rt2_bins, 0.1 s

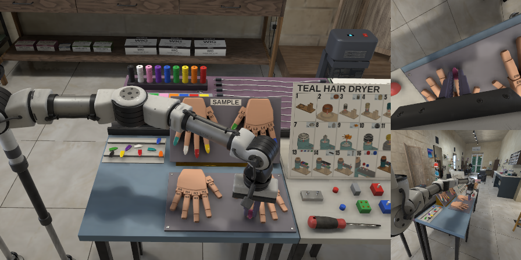R 935 -66 892, 0 0 -100, -100 9 0, 12. Base. Camera 823 -661 1665, -6 77 -64, 100 9 2

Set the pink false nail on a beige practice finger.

0 128 128 130 129 129 128 191 128 128 128
